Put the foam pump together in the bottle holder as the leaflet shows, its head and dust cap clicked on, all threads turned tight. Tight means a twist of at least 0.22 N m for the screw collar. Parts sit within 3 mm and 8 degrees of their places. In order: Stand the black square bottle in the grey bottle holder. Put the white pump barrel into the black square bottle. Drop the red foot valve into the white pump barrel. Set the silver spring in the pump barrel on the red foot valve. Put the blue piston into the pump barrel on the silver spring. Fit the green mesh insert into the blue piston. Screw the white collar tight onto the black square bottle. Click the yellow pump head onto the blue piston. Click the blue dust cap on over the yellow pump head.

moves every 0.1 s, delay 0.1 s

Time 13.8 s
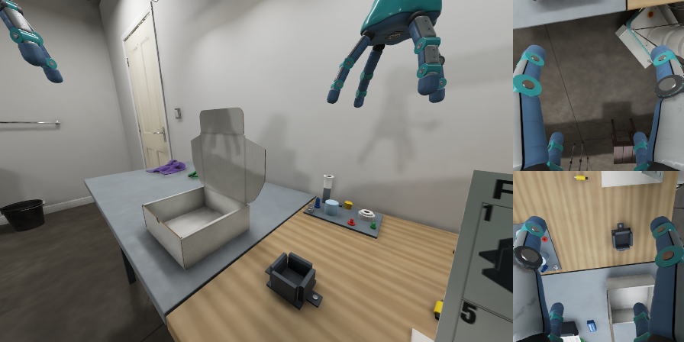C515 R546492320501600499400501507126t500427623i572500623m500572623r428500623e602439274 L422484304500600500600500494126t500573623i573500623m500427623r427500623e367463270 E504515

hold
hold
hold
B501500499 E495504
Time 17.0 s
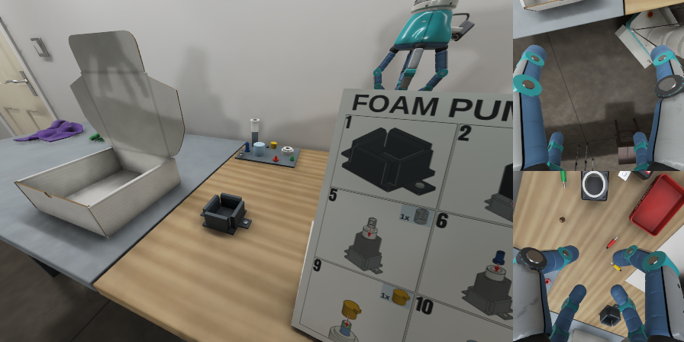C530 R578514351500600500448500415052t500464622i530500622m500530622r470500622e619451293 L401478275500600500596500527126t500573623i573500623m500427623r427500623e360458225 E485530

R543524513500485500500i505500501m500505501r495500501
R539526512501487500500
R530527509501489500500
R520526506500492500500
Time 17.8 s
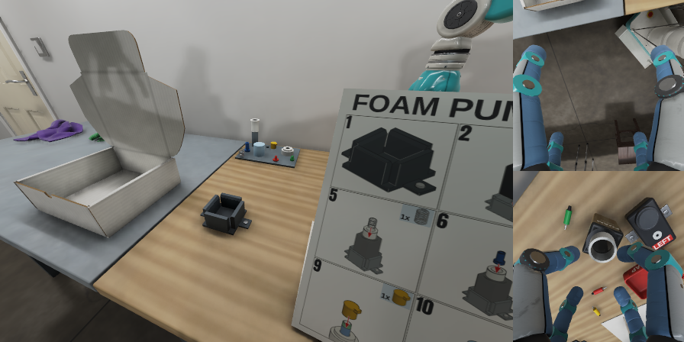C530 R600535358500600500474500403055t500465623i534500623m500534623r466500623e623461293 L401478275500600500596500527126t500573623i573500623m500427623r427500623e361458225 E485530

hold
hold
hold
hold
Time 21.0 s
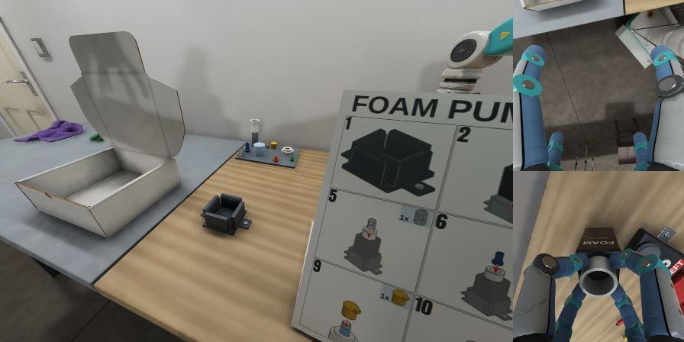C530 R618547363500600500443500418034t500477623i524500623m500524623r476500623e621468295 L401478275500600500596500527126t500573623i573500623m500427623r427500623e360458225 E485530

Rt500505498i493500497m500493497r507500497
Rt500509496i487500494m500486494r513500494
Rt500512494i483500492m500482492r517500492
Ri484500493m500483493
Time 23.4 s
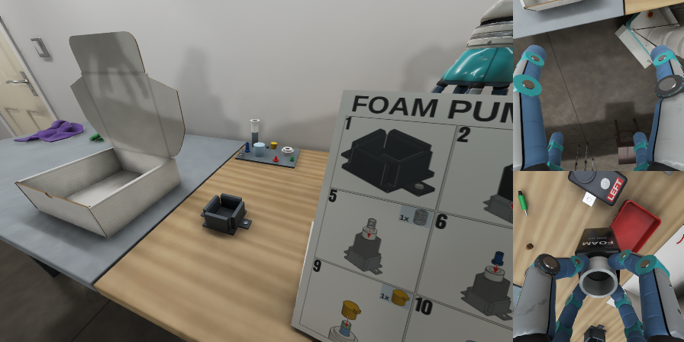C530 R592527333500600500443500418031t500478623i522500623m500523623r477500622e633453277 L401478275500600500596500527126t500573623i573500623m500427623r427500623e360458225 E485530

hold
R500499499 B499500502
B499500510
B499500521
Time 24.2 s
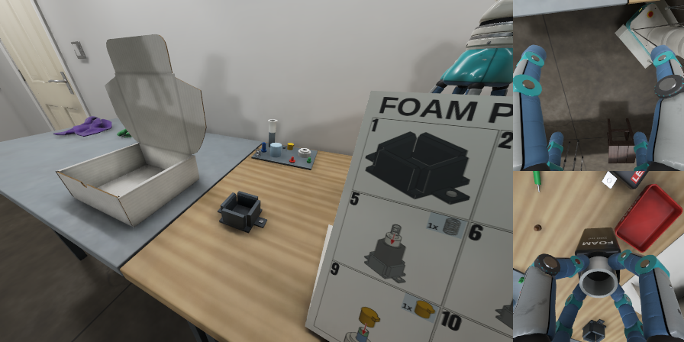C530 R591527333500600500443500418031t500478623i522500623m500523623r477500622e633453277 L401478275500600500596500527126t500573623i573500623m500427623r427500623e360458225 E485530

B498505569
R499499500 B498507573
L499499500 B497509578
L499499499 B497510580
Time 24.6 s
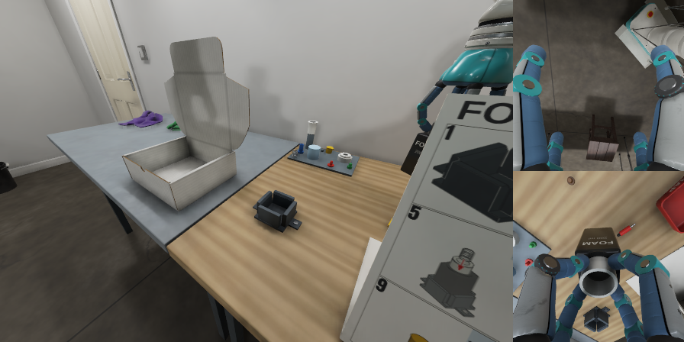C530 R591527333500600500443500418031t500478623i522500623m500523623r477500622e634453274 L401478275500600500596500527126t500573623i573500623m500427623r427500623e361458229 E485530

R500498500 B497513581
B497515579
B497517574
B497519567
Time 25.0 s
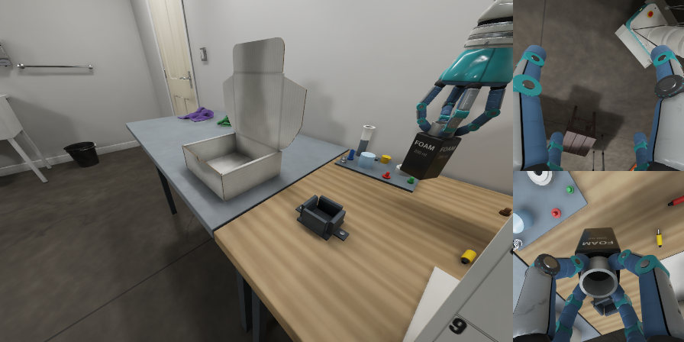C530 R591527334500600500443500418031t500478623i522500623m500523623r477500622e633453278 L401478274500600500596500527126t500573623i573500623m500427623r427500623e360458224 E485530

B496522558
B496524549
R501499499 B496526543
L500499501 B497527532
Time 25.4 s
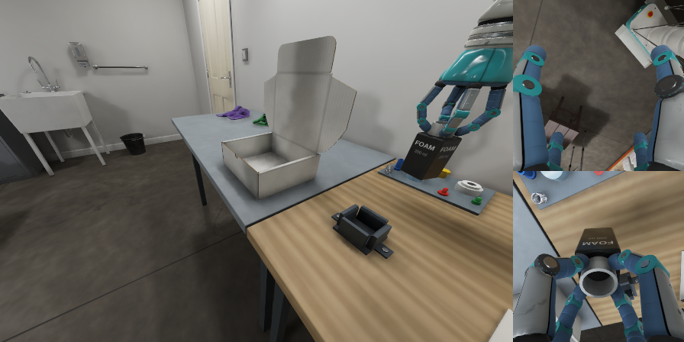C530 R591527334500600500443500418031t500478623i522500623m500523623r477500622e634453275 L401478274500600501596500527126t500573623i573500623m500427623r427500623e360458227 E485530

B496529519
R501499499 B496530506
hold
hold
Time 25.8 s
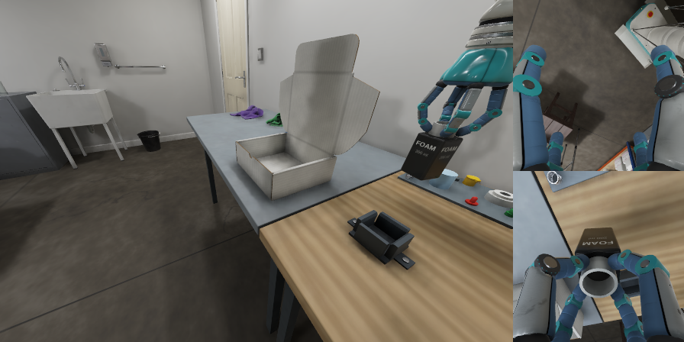C530 R591527333500600500443500418031t500478623i522500623m500523623r477500622e633453277 L401478275500600500596500527126t500573623i573500623m500427623r427500623e360458225 E485530

hold
L500499500
hold
hold
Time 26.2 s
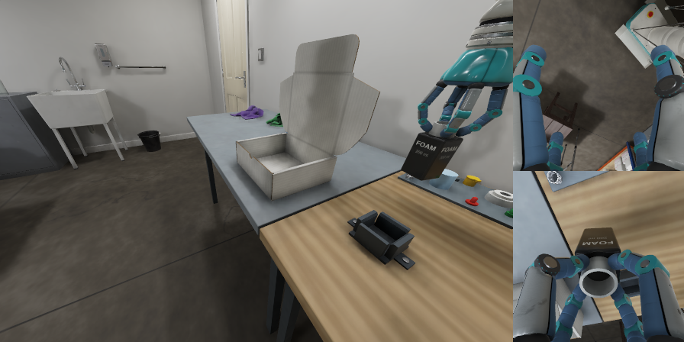C530 R591527333500600500443500418031t500478623i522500623m500523623r477500622e633453277 L401478275500600500596500527126t500573623i573500623m500427623r427500623e360458225 E485530

B500500500
E486498
E458493
R498498500 L499498496 E426489
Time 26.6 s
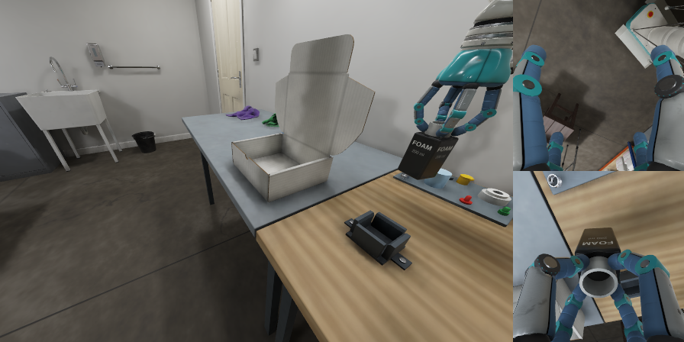C530 R588527336500600500445500417031t500478623i522500623m500523623r477500622e632453280 L400479272500600500596500529126t500573623i573500623m500427623r427500623e361458220 E483530

R498497497 L499497492 E404485
E401485
R500500501 L500500502 E418487
R501499500
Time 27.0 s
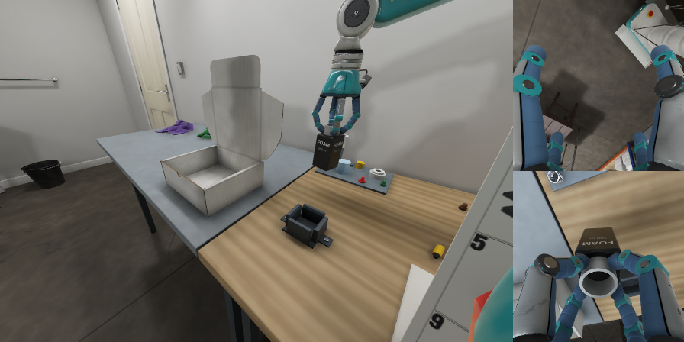C526 R541528361500600500480500402031t500478623i522500623m500523623r477500622e601455327 L390480231500600500578500563126t500573623i573500623m500427623r427500623e373459168 E461527

R502498498 L501498500
R503498498
L501499501
hold
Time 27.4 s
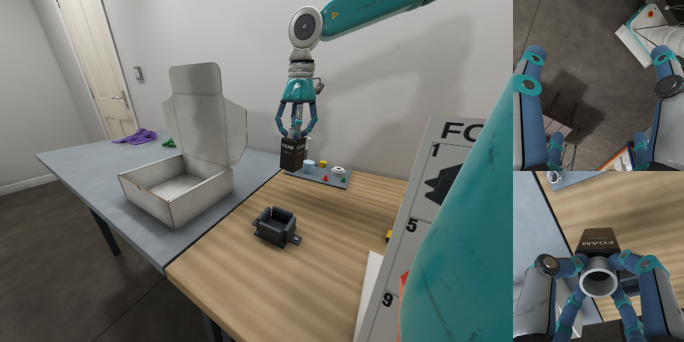C525 R525529365500600500492500400031t500478623i522500623m500523623r477500622e589455339 L391480218500600500569500572126t500573623i573500623m500427623r427500623e381460154 E454526

hold
R501498499m500483492r515500494
R501495499
R501488499
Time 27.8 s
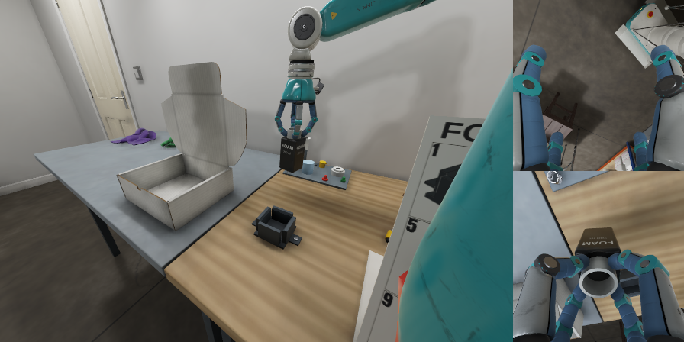C525 R525528365500600500492500400031t500478623i522500623m500523623r477500623e589455339 L391480218500600500569500572126t500573623i573500623m500427623r427500623e381460154 E454526

R500480498
R499473492500499500500
R496474483500498500500
R491488468500496500500
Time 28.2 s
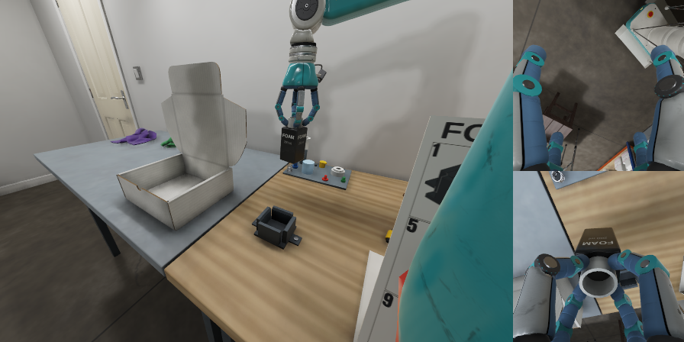C525 R524520363500600500493500400031t500478623i522500623m500523623r477500623e590453337 L391480218500600500569500572126t500573623i573500623m500427623r427500623e381460154 E454526

R486503456500494500500
R485510451500492500500
R485511451500492500500
R485511452500492501500
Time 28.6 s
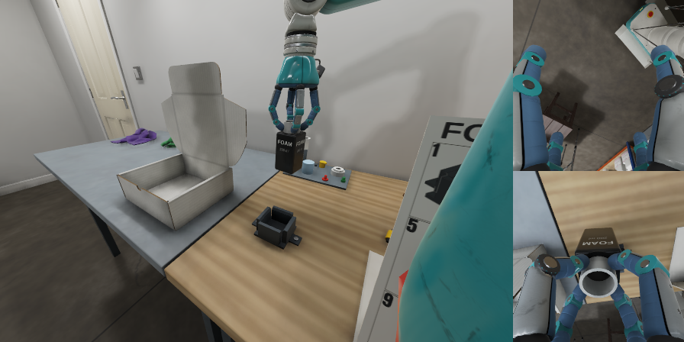C525 R517522342500600501504501400031t500478623i522500623m500523623r477500623e588453339 L391480218500600500569500572126t500573623i573500623m500427623r427500623e381460154 E454526

R486511455500493501500
R488512462500495500500e478501510
R492514471499496500500
R495515484
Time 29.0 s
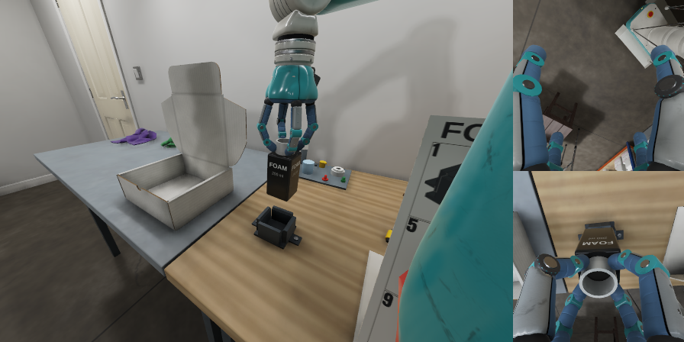C525 R512527327499600501512501401031t500478623i522500623m500523623r477500623e582454342 L391480218500600500569500572126t500573623i573500623m500427623r427500623e381460154 E454526

R499514494500499500500
R500508498
hold
hold
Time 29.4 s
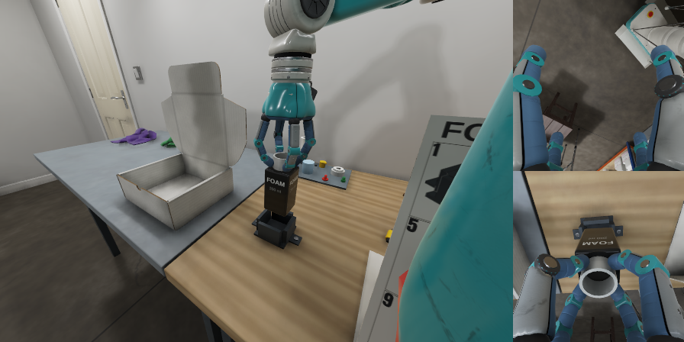C525 R511532324499600500514501401031t500478623i522500623m500523623r477500623e578456344 L391480218500600500569500572126t500573623i573500623m500427623r427500623e381460154 E454526

hold
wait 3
R500498500
hold
hold
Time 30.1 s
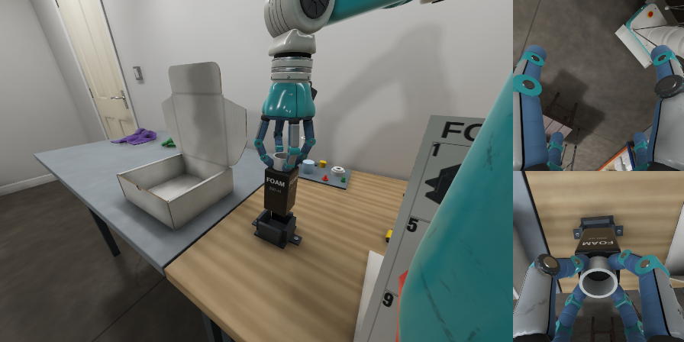C525 R511532324499600500514501401031t500478623i522500623m500523623r477500623e578456344 L391480218500600500569500572126t500573623i573500623m500427623r427500623e381460154 E454526

R499508499500498501500
R498516499500497501500
R499516499
R500512499
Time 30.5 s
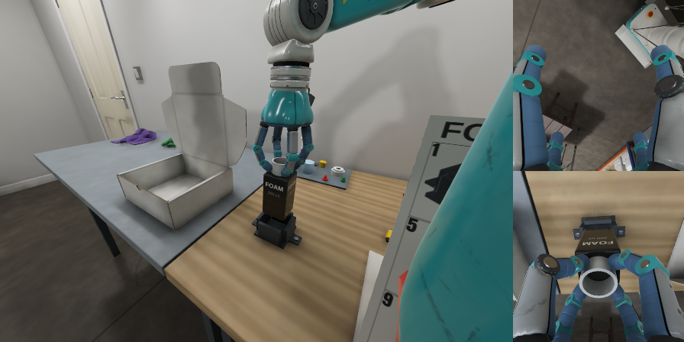C525 R511536324499600500516501401031t500478623i522500623m500523623r477500623e577458345 L391480218500600500569500572126t500573623i573500623m500427623r427500623e381460154 E454526

R500512499
R500513499
R500514500
R500513500
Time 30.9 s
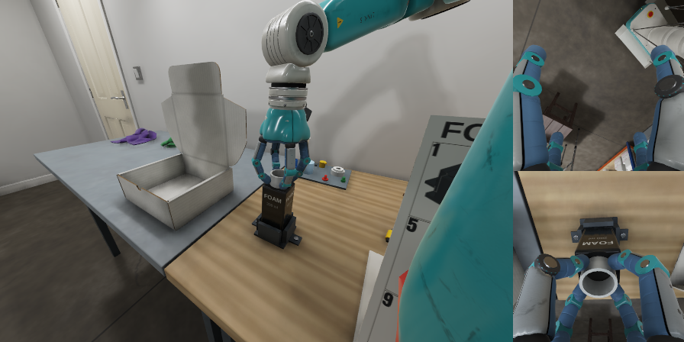C525 R511542324499600500516501401031t500478623i522500623m500523623r477500623e575461346 L391480218500600500569500572126t500573623i573500623m500427623r427500623e381460154 E454526

R501511499
R501507499
R500503500
R500500500
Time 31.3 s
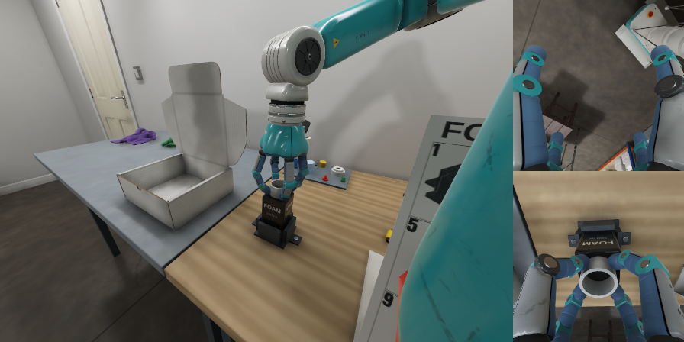C525 R511547324499600500517501401031t500478623i522500623m500523623r477500623e573464347 L391480218500600500569500572126t500573623i573500623m500427623r427500623e381460154 E454526

hold
hold
R501499499500499500500t500506498i492500497m500492497r508500497
Rt500499500i499500500m500499500r501500500
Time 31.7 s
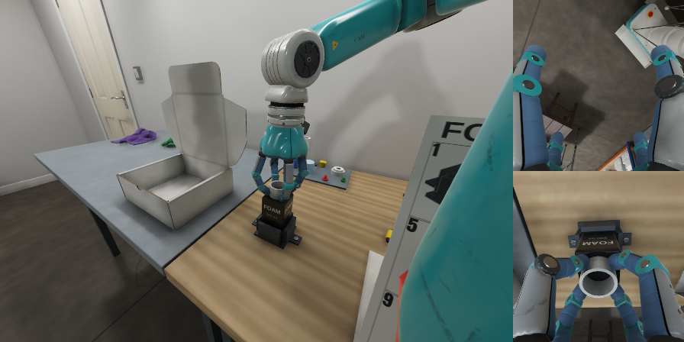C525 R511547324499600500517501401031t500478623i522500623m500523623r477500623e573464347 L391480218500600500569500572126t500573623i573500623m500427623r427500623e381460154 E454526

R500499500500498500500t500498500i501500500m500501500r499500500
R500497500t500498500i503500500m500502500r498500500
R501490499500500500500t500497500i504500500m500504500r497500500
R501481500500501500500t500493500i508500500m500508500r492500500
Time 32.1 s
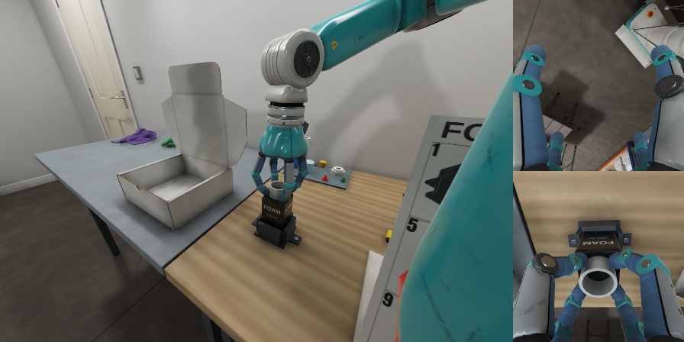C525 R511547324499600500519500402036t500475623i525500623m500525623r475500623e574463347 L391480218500600500569500572126t500573623i573500623m500427623r427500623e381460154 E454526

R503471505500498500500t500492500i508500500m500508500r492500500
R506466513500493500500t500493500i507500500
R512472527500486500500r496500500
R517480540500482500500m500502500
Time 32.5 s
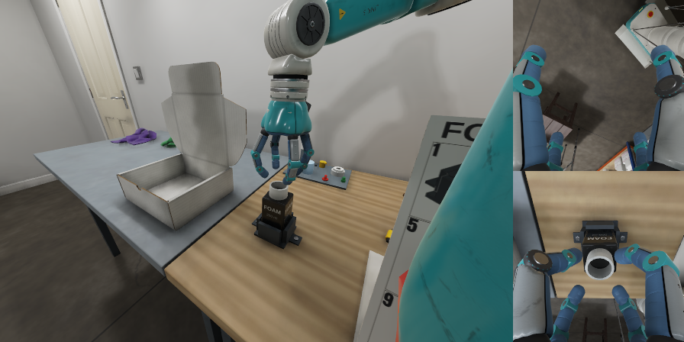C525 R512536327499600500523500403051t500467623i532500623m500532623r468500623e578458344 L391480218500600500569500572126t500573623i573500623m500427623r427500623e382460154 E454526

R520488547500479500500
R521493549501476500500
R521495549501474500500
R520496549501473499500e508496495
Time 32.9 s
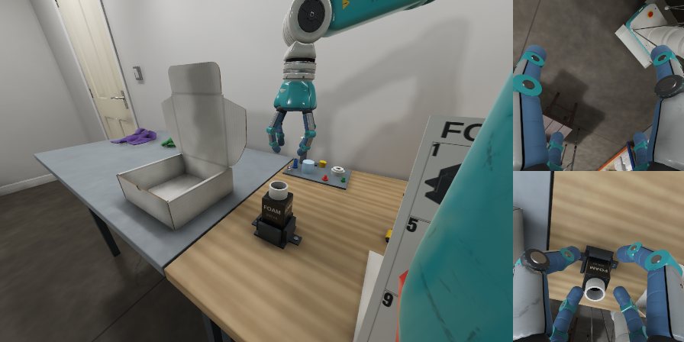C525 R520531346499600499551500414055t500466623i534500623m500534623r466500623e589456339 L391480218500600500569500572126t500573623i573500623m500427623r427500623e381460154 E454526

R520496549501473499500
R520496549501472500500
R521497548501471500500
R521496548501471500500
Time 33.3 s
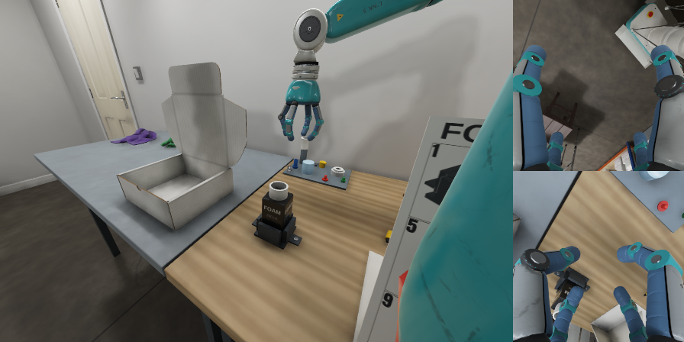C525 R530530370499600499583500445055t500466623i534500623m500534623r466500623e591456338 L391480218500600500569500572126t500573623i573500623m500427623r427500623e381460154 E454526

R520496548501472500500
R520496549501472500500
R520497549501473500500
R520498548501475500500
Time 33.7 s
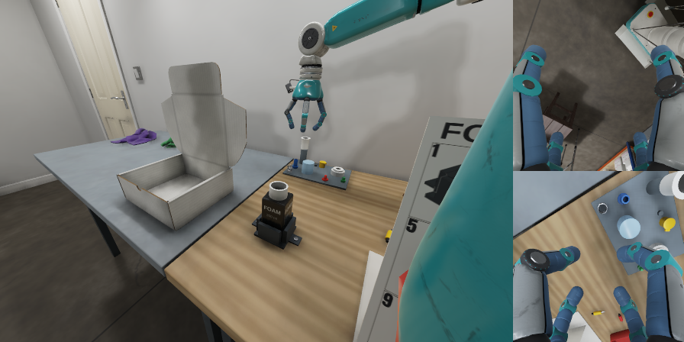C525 R537529389499600499598500478055t500466623i534500623m500534623r466500623e588458340 L391480218500600500569500572126t500573623i573500623m500427623r427500623e381460154 E454526

R521500547501477500500
R520503545501479500500
R516510538501483500500
R512516528501487500500
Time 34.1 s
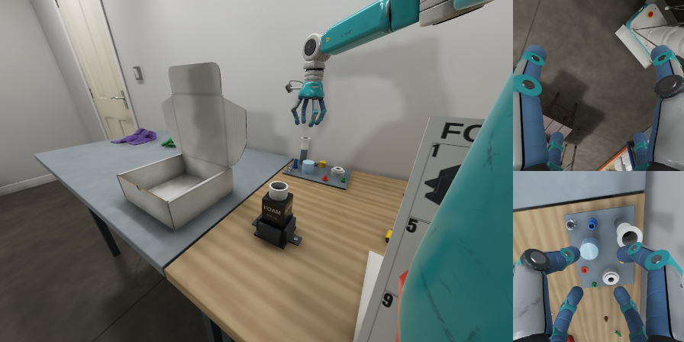C525 R546529409499600499599501513055t500466623i534500623m500534623r466500623e578464345 L391480218500600500569500572126t500573623i573500623m500427623r427500623e381460154 E454526

R508518516501492499500
R505516506501495499500
R502509501
hold
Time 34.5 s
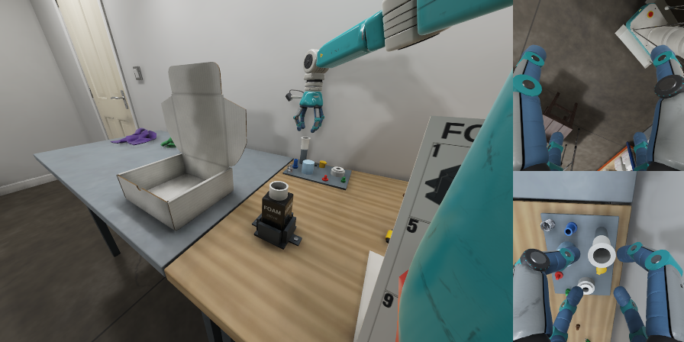C525 R549537417500600499596500527055t500466623i534500623m500534623r466500623e569472349 L391480218500600500569500572126t500573623i573500623m500427623r427500623e382460154 E454526

hold
hold
R500506502
R498512504
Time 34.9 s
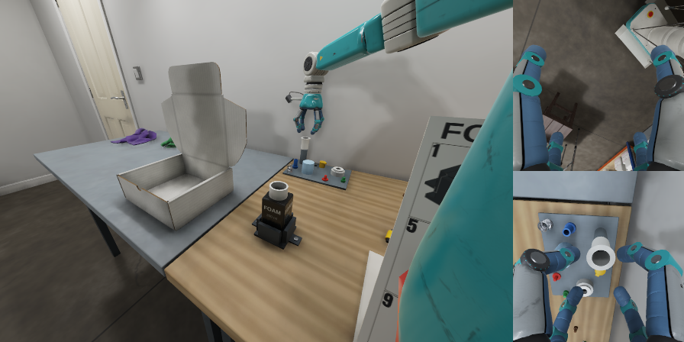C525 R549537417500600499596500527055t500466623i534500623m500534623r466500623e569472349 L391480218500600500569500572126t500573623i573500623m500427623r427500623e381460154 E454526

R498510503
hold
R501498499
hold
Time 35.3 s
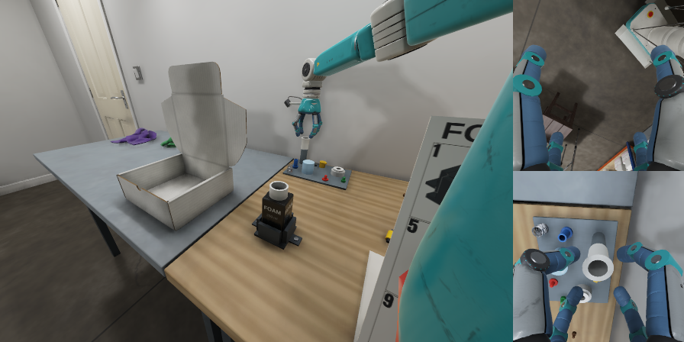C525 R548541418500600499596500527055t500466623i534500623m500534623r466500623e566475349 L391480218500600500569500572126t500573623i573500623m500427623r427500623e382460154 E454526

hold
R500505500t500504500i496500500m500496500r504500500
R501511500t500505500i495500500m500495500r505500500
R501513499t500505500r505500500
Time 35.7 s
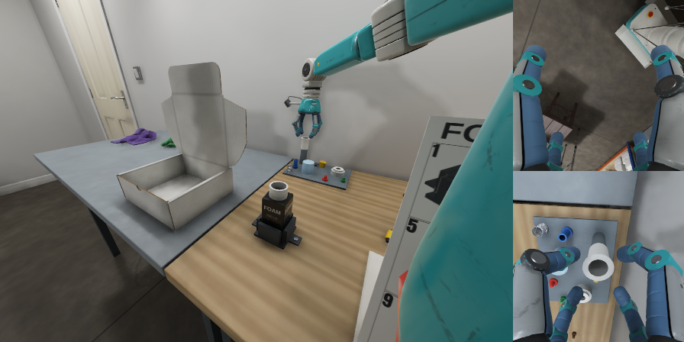C525 R548543418500600500596500527051t500468623i533500623m500533623r467500623e565477349 L391480218500600500569500572126t500573623i573500623m500427623r427500623e382460154 E454526

R501510499t500505500i495500500m500495500r505500500
R500505500t500505500i495500500m500495500r505500500
Rt500505500m500495500r505500500
Rt500505500i495500500m500495500r505500500
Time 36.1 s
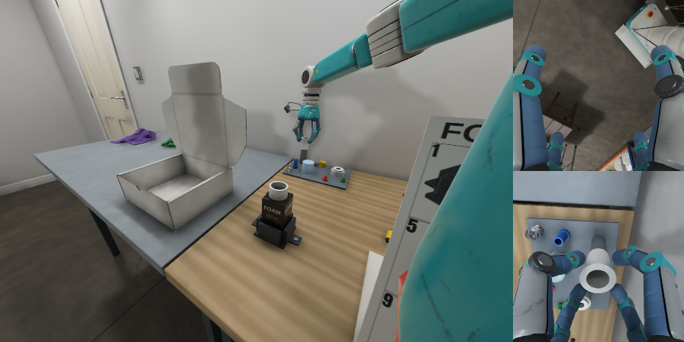C525 R548547418500600500596500527041t500473623i528500623m500528623r472500623e564478349 L391480218500600500569500572126t500573623i573500623m500427623r427500623e381460154 E454526

Rt500505500i495500500m500495500r505500500
Rt500505500i495500500m500495500r505500500
Rt500505500i495500500m500495500r505500500
Rt500505500i495500500m500495500r505500500
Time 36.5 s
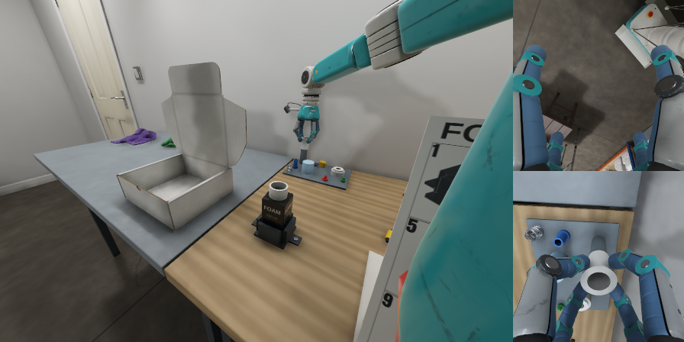C525 R548547418500600500596500527029t500479623i522500623m500522623r478500623e564479349 L391480218500600500569500572126t500573623i573500623m500427623r427500623e381460154 E454526

Rt500499500i495500500m500500499r505500500
Rt500502499i499500499m500497499r502500499
Rt500505498i494500498m500492497r507500497
Rt500510496i490500495m500487495r511500494
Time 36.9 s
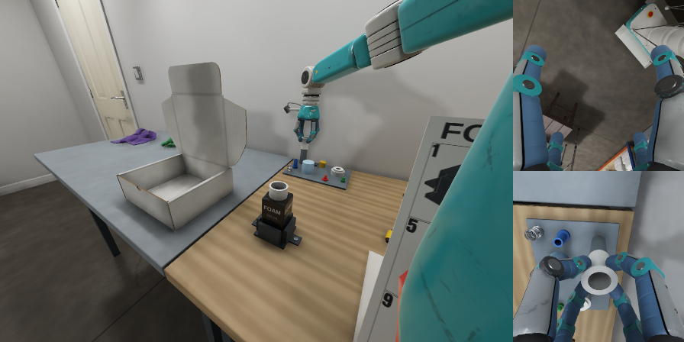C525 R548547418500600500596500527027t500481623i520500623m500521623r480500624e564479349 L391480218500600500569500572126t500573623i573500623m500427623r427500623e381460154 E454526

Rt500510495i486500493m500485493r514500493
R501497499i487500494r513500494
R501489499t500509496m500486494
R500478499
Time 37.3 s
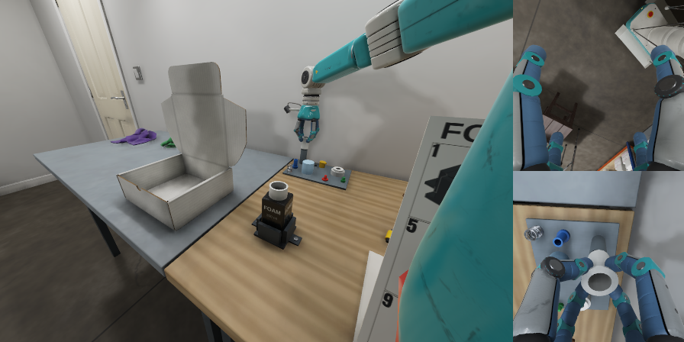C525 R549546418501600500596500527023t500483623i518500623m500520623r482500623e565478349 L391480218500600500569500572126t500573623i573500623m500427623r427500623e381460154 E454526

R500466499
R500457498
R497452490e516468494
R492453479
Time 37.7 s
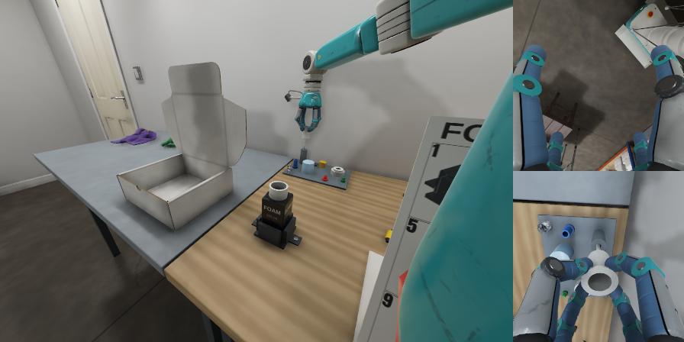C525 R548531418500600500596500527023t500483623i518500623m500520623r482500623e569467348 L391480218500600500569500572126t500573623i573500623m500427623r427500623e381460154 E454526

R488463467500500500500
R484474457
R481482452
R480486450500500500500
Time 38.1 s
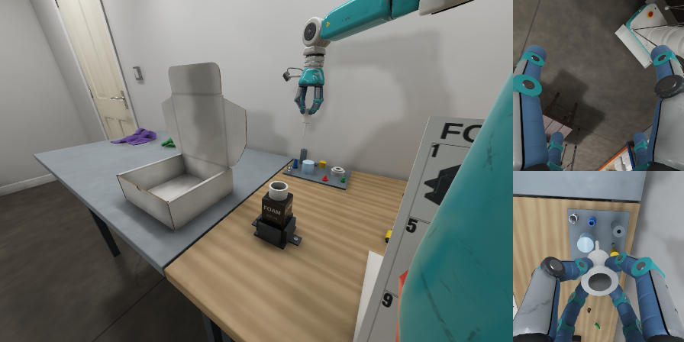C525 R543519405500600500596500527023t500483623i518500623m500520623r482500623e580458344 L391480218500600500569500572126t500573623i573500623m500427623r427500623e381460154 E454526

R479487448
R479487447500499500500
R480487448
R480487449
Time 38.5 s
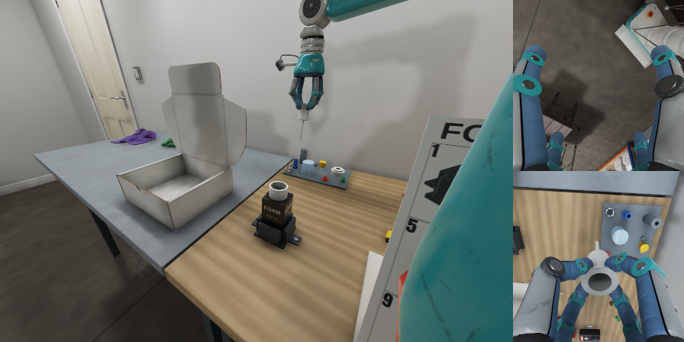C525 R533513381501600501596499527023t500483623i518500623m500520623r482500623e591453337 L391480218500600500569500572126t500573623i573500623m500427623r427500623e381460154 E454526

R480488449
R480488448500500499500
R480488448
R480490448
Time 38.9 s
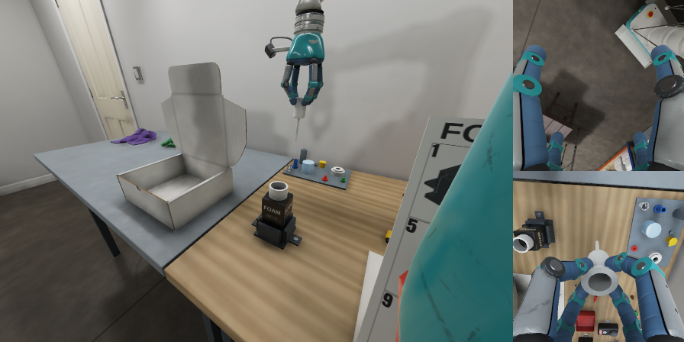C525 R525508361501600502596499527023t500483623i518500623m500520623r482500623e592451335 L391480218500600500569500572126t500573623i573500623m500427623r427500623e381460154 E454526

R480493449e488493504
R480497449
R480505450
R481516453
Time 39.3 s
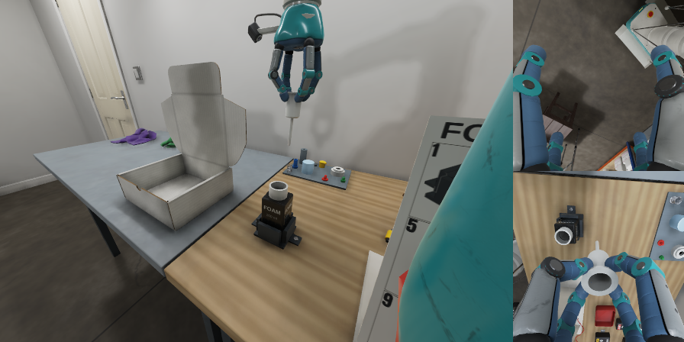C525 R516505339501600502596498528023t500483623i518500623m500520623r482500623e588449337 L391480218500600500569500572126t500573623i573500623m500427623r427500623e381460154 E454526

R487531466
R493542481
R497545492
R499540497e488514507
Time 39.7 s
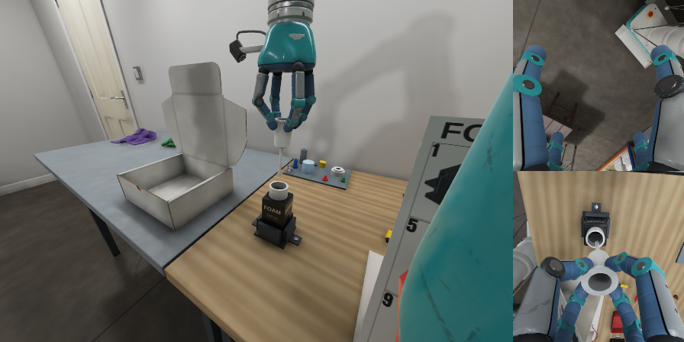C525 R510521324502600501596498528023t500483623i518500623m500520623r482500623e577454344 L391480218500600500569500572126t500573623i573500623m500427623r427500623e381460154 E454526

R500530499
R500521500
R501511500
R501503500
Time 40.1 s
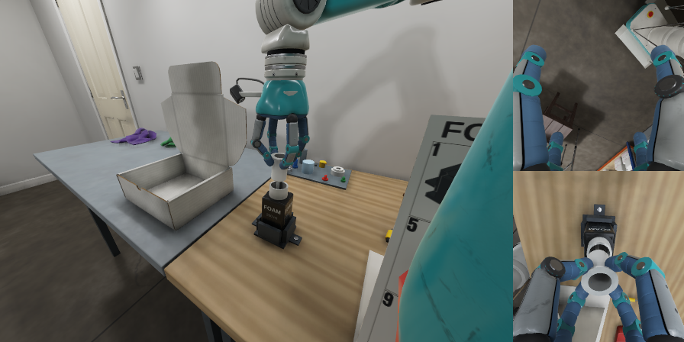C525 R510533324502600501596498528023t500483623i518500623m500520623r482500623e574457345 L391480218500600500569500572126t500573623i573500623m500427623r427500623e381460154 E454526

hold
hold
R501499500500500499500
R500500501501500498500
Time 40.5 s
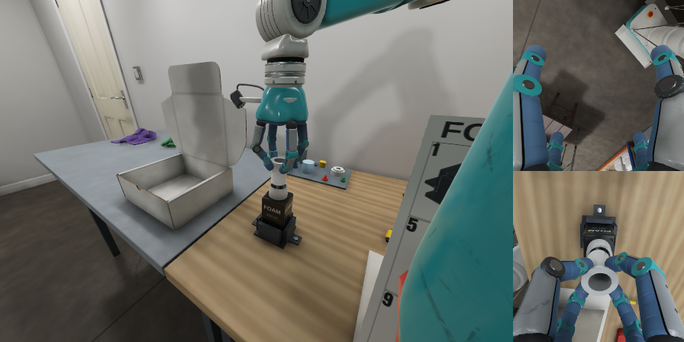C525 R510533324501600501596498528023t500483623i518500623m500520623r482500623e574457345 L391480218500600500569500572126t500573623i573500623m500427623r427500623e381460154 E454526

R500502500
R500504500 L500499499
R501506499
R500507500
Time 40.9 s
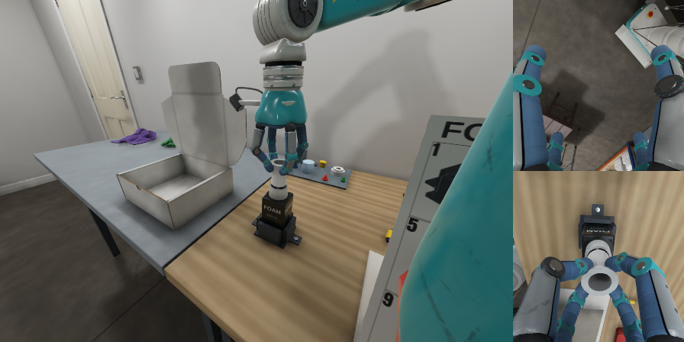C525 R510535324503600502596496528023t500483623i518500623m500520623r482500623e573459346 L391480218500600500569500572126t500573623i573500623m500427623r427500623e381460154 E454526

R500508500
R500510500
R501512499
R501512499i487501494m501486494r512501495
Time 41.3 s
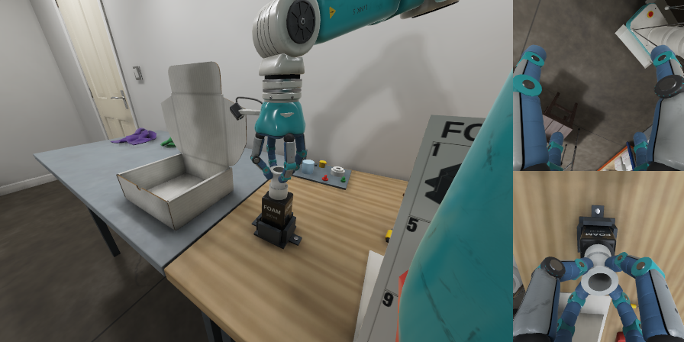C525 R510539324503600502596496528023t500483623i518500623m500520623r482500623e572460347 L391480218500600500569500572126t500573623i573500623m500427623r427500623e382460154 E454526

R500508499
R500502500
hold
hold
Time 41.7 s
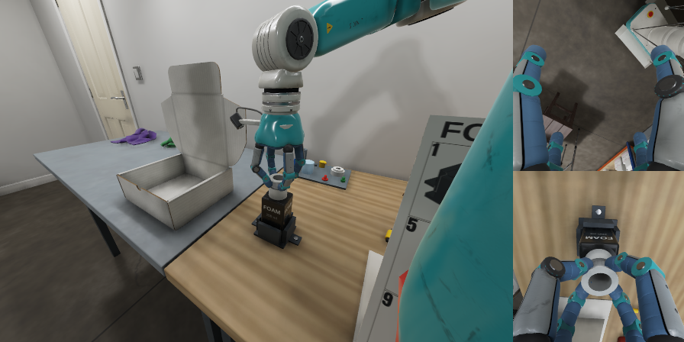C525 R510542324503600502596496528023t500483623i518500623m500520623r482500622e571462347 L391480218500600500569500572126t500573623i573500623m500427623r427500623e381460154 E454526

Rt500506498i490501496m501489496r509501497
Rt500502499i496500499m500496499r503500499
Rt500499500i501500500m500501500r499500500
Rt500498500i502500500m500502500r498500500
